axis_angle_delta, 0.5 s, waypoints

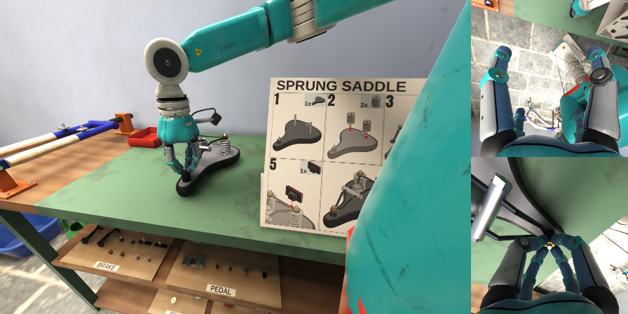R 440 -228 74, 0 1 -100, -41 91 0, 10, tips 0 -11 124, 12 0 123, 0 12 123, -12 0 123. L 420 -9 525, 0 0 -100, 0 -100 0, 126, tips 0 73 123, 73 0 123, 0 -73 123, -73 0 123. Base. Head -49 29. Camera 137 -68 276, 58 -66 -48, -75 -66 0

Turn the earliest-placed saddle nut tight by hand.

right position: 0.0 0.0 0.3; rotation: 0.00 0.00 1.00 13.4; gripper: 1.9; thumb: 0.0 -0.5 0.0; index: 0.4 0.0 0.0; middle: 0.0 0.5 0.0; ring: -0.4 0.0 0.0
left position: 0.0 0.0 0.0; rotation: -0.23 -0.95 0.19 0.1
base: 0.0 0.0 0.0
